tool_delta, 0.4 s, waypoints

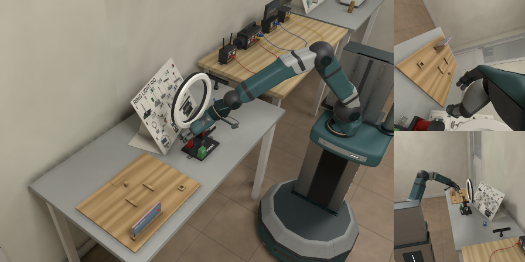R 3 964 1086, -41 86 31, -73 -10 -68, 51, tips 15 14 124, 21 80 125, 4 80 125. Base. Camera 1148, 2 65 76, 100 -3 0

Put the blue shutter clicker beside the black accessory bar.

R485376513504517547501t500500500i500500500m500500500 B500500500
